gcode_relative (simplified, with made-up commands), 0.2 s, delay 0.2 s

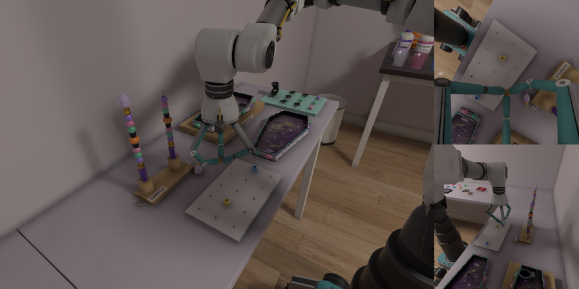R 443 25 77, 0 0 -100, 100 7 0, 9, tips 0 -10 166, 10 6 167, -10 5 167. Camera 167 430 492, 47 -67 -57, -83 -56 -3

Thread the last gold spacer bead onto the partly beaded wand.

G91 G1 X31.3 Y2.5 Z35.6 A0.0 B0.0 C0.0 S0.0
